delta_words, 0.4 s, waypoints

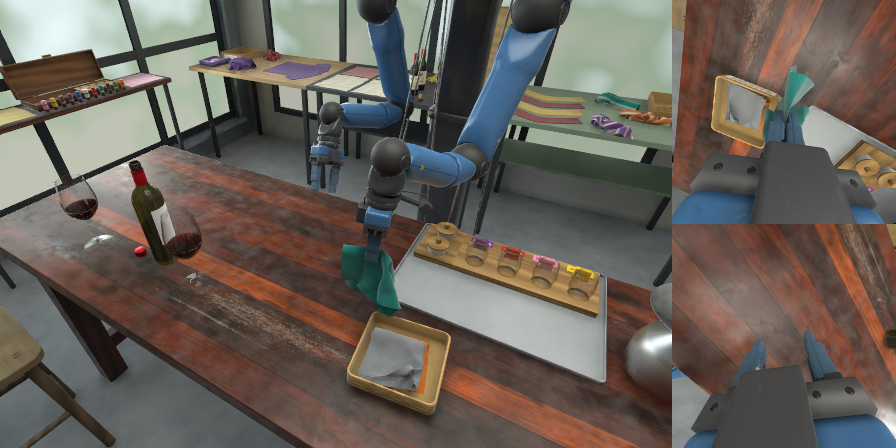R -45 587 998, -12 85 -52, -78 -40 -48, 56. L 72 538 625, -13 98 -13, 24 16 96, 6. Base. Camera 724, -1 59 81, 100 1 0

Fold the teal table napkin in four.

R right 0 tipaway 0 L right 0 tipaway 0 open 1 B500500500
